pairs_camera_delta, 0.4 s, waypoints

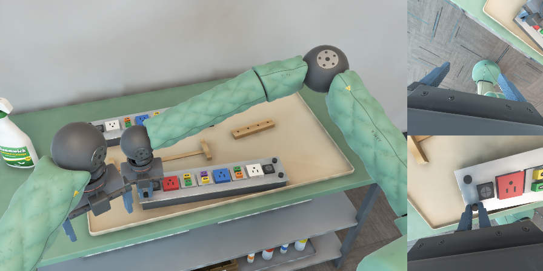R -167 166 1166, 0 71 70, 98 -13 14, 14. L -205 169 810, -1 71 70, 83 -38 40, 110. Camera 1004, 1 -71 -70

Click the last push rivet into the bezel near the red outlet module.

R: position x=+0 y=+8 z=+7 grip=-14 | L: position x=+0 y=+0 z=+0 rotation rx=+0.0 ry=+0.1 rz=+0.0
